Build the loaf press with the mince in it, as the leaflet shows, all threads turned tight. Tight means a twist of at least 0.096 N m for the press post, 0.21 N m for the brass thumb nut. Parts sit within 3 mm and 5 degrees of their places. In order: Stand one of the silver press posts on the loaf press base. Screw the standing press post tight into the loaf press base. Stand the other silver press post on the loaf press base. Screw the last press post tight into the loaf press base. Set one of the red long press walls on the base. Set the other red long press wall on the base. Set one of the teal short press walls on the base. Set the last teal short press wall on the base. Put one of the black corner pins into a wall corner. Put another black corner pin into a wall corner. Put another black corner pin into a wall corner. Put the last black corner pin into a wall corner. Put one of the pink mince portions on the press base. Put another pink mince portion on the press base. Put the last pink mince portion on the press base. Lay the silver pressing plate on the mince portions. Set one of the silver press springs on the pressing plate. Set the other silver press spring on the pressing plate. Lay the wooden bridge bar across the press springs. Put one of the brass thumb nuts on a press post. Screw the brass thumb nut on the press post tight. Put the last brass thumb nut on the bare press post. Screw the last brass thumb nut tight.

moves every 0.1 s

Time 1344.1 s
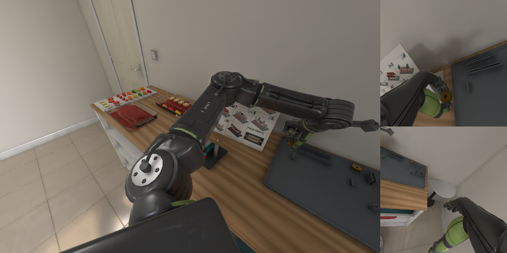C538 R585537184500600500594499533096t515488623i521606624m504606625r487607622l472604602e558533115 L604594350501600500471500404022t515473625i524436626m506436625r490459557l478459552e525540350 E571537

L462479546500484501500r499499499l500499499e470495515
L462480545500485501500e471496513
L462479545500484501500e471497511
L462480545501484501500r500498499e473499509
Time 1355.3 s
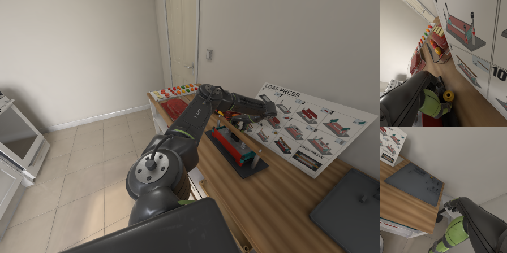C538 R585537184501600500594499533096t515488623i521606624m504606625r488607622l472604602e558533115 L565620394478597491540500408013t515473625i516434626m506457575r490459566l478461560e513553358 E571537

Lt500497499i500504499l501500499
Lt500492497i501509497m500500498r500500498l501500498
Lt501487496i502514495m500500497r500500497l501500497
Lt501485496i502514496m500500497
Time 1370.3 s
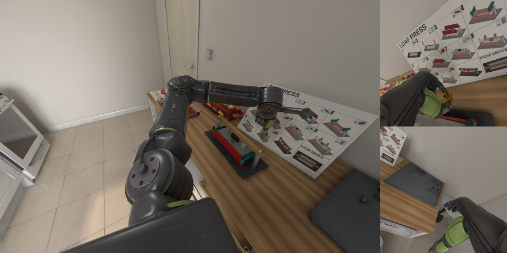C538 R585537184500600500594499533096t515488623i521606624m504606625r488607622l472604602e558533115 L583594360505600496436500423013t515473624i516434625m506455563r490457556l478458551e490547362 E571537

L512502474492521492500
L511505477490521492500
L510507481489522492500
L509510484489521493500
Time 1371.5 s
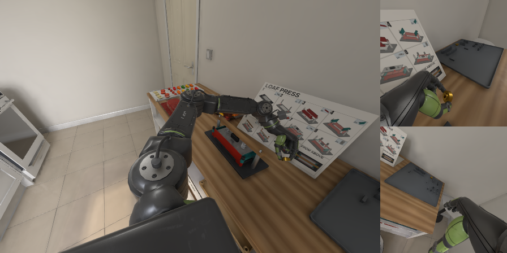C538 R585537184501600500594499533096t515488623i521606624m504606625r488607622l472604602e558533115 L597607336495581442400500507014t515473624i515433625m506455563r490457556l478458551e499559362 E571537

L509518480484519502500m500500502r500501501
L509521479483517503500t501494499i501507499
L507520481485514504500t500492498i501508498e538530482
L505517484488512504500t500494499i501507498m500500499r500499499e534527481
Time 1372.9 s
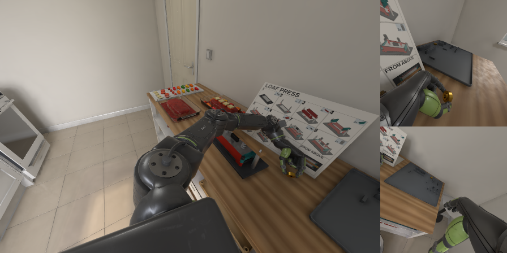C538 R585537184500600500594499533096t515488623i521606624m504606625r488607622l472604602e558533115 L601616326473562426406500535014t515473624i515433625m506455565r490458558l479458552e521575353 E571537

L499500500500501500500
L499502500500503501500
L500504499499504501500
L500505499499504501500e510508491
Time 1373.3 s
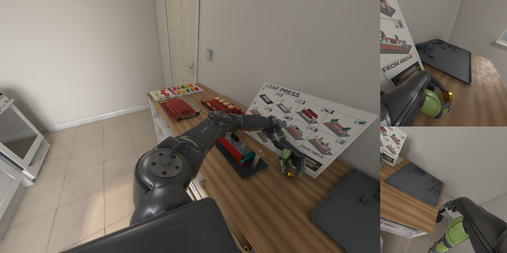C538 R585537184500600500594499533096t515488623i521606624m504606625r488607622l472604602e558533115 L601618326469561427408500539014t515473624i515433625m506455565r490458558l479458552e524576351 E571537

L499505499499503500500e508509493
L499504500499503500500l500501501e507508492
L499503500t501492498i501508498e506507494
L499503499t501490498i501509498m500500499r500499499l500500499e503506496
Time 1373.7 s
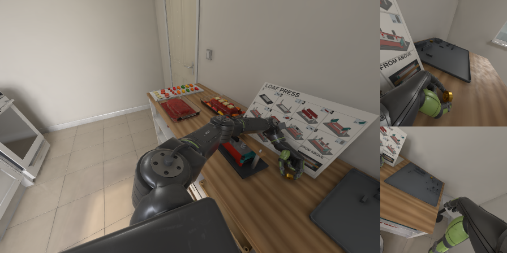C538 R584537184500600500594499533096t515488623i521606624m504606625r488607622l472604602e558533115 L601620326466560428409500542014t515473624i515433625m506455565r490458558l478459553e527579348 E571537

L499502499t501489497i501511497
L499502500t501488497i501512497r500499498
L499502500t501487496i502513496m500500499
L499502500
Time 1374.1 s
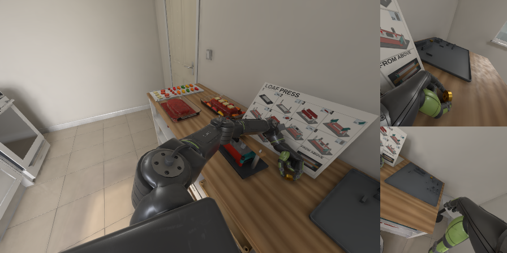C538 R585537184500600500594499533096t515488623i521606624m504606625r488607622l472604602e558533115 L601622326466560428409500542013t516472624i515433625m506455563r490457556l478459551e527581347 E571537

L499499500
Li502513497l500499500
hold
hold
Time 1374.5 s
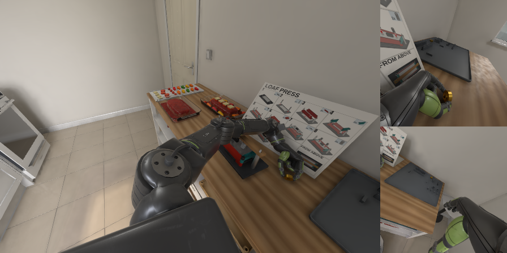C538 R585537184500600500594499533096t515488623i521606624m504606625r488607622l472604602e558533115 L601622326466560428409500542013t516472624i515433625m506455563r490457556l478458551e527581347 E571537

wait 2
Lt500490498i501511497
Lt500496499i501504499
Lt500501500i500499500
Lt500503500i500497500
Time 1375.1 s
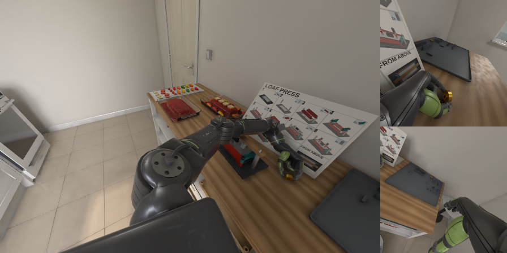C538 R585537184500600500594499533096t515488623i521606624m504606625r488607622l472604602e558533115 L601622326466560428409500542014t516473624i515433625m506455563r490457556l478458551e527581347 E571537

Lt500505500i500495500
Lt500506500i500495500m500501505r500501502l500500502
Lm500502507r500502506l501502505
Lm500501507r500502504l501504505
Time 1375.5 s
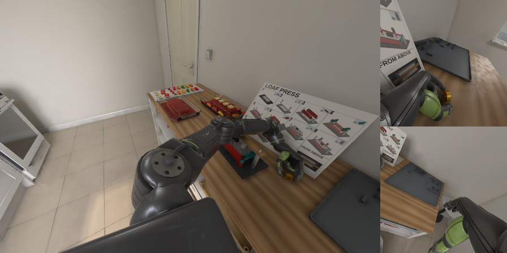C538 R585537184500600500594499533096t515488623i521606624m504606625r488607622l472604602e558533115 L601622326466560428409500542022t516479624i515427625m506457567r490458558l478459553e527581347 E571537

Lt499501500m500500506r500503504l501502505
Lm500499504r500502503l500500504
Lr500501503l500500504
Lm500500502
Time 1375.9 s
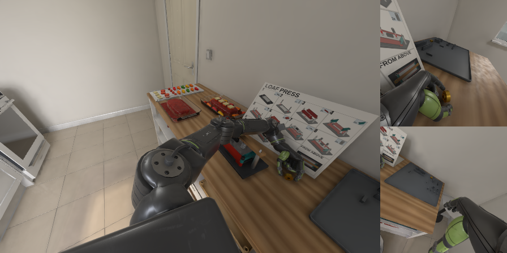C538 R585537184500600500594499533096t515488623i521606624m504606625r488607622l472604602e558533115 L601621326466560428409500542024t515480624i515426625m506456573r490461564l479461559e527581347 E571537

L499499499m500500501r500500502l500500502
hold
Lr500499501l501500501
Lr500499501
hold
L499499500501500500500t500504500i500497500
L499497499508501497500
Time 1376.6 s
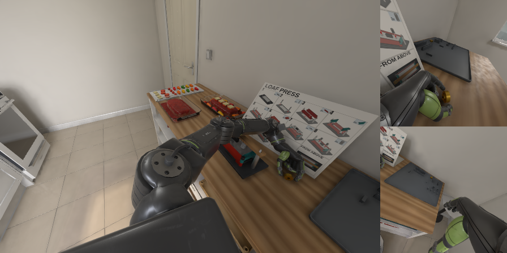C538 R585537184500600500594499533096t515488623i521606624m504606625r488607622l472604602e558533115 L601621326466561428409500542024t515480624i515426625m506457574r490460566l479461561e527580348 E571537

L499494497515502493500
L499493496519502490500l500500499
L498494496521501489500
L498495496522500489500
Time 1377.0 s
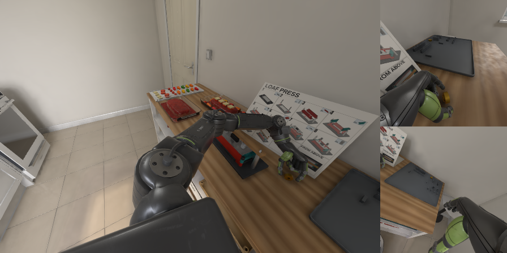C538 R584537184500600500594499533096t515488623i521606624m504606625r488607622l472604602e558533115 L601620325474581448410499544029t515484624i515423625m506457574r490460566l479461560e519575354 E571537

L498495496522500488500
L498496496522501489500
L497497496522501489500
L497497496521500489500e489485506
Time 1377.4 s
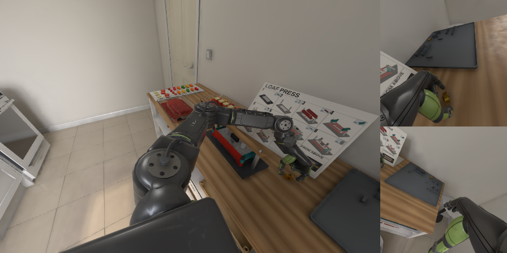C538 R585537184500600500594499533096t515488623i521606624m504606625r488607622l472604602e558533115 L601620325489597478410499544029t515484624i515423625m506457574r490460566l479461560e511569358 E571537

L497497496521500489500e490485505
L497498495521501489500e494488503
L497500495522501489500
L497499496522500489500
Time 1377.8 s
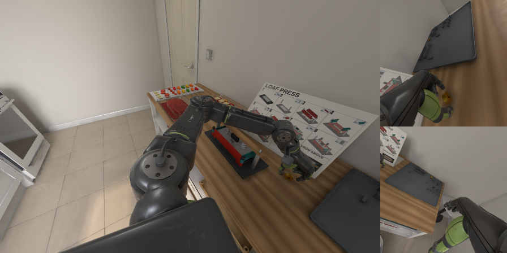C538 R585537184500600500594500533096t515488623i521606624m504606625r488607622l472604602e558533115 L601620324505599510410500544029t515484624i515423625m506457574r490460566l479461560e508563360 E571537

L497500496522500489500
L498500495522500489500
L498501495522501489500
L498501496522501489500t500495500i500505500m500500499r500500499l500500499
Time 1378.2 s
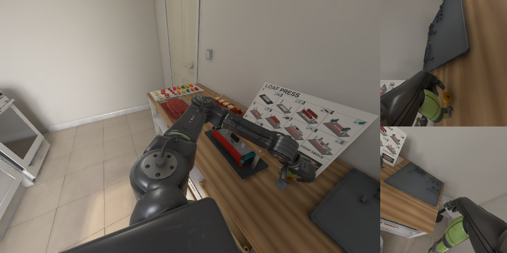C538 R585537184500600500594499533096t515488623i521606624m504606625r488607622l472604602e558533115 L600621324520589541410500544029t515484624i515423625m506457574r490460566l479461560e509565359 E571537

L498502497522500489500t500498500i500502500m499500500r499500500
L498502497522500489500t500495500i500505500m500500499
L498503497520500490500t500500501i500499500m500500501r500500501
L499502498513500494500
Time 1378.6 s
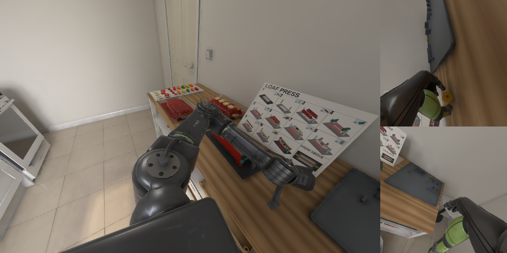C538 R585537184500600500594499533096t515488623i521606624m504606625r488607622l472604602e558533115 L600621323532568566410500543023t515480624i515427625m506457573r490460566l479461559e513570357 E571537

L499500500505500498500
Lt500501500
hold
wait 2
L499499501
